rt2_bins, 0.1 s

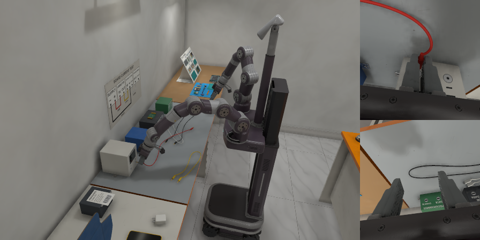R 291 -346 960, 43 0 -90, 0 100 0, 60. L 590 419 850, 36 0 -93, 0 100 0, 10. Base. Camera 71 1585 1869, 21 -84 -50, -97 -25 2

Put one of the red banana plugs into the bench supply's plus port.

0 128 128 128 128 128 128 92 130 129 128 128 128 128 255 128 128 128
